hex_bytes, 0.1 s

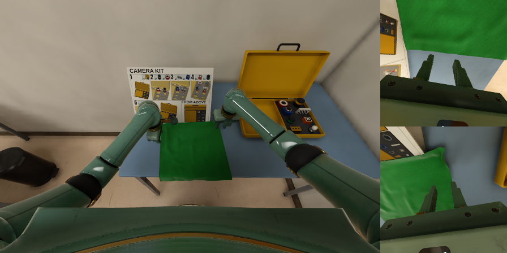R 154 599 407, -8 99 9, 99 7 11, 30. L -148 596 346, -1 99 13, -9 13 -99, 42. Base. Head 0 56. Camera 675, 0 83 56, 100 0 0

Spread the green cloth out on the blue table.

77A7D77EF7F77D3616B5B8088837F279780E7B5992800800800800800
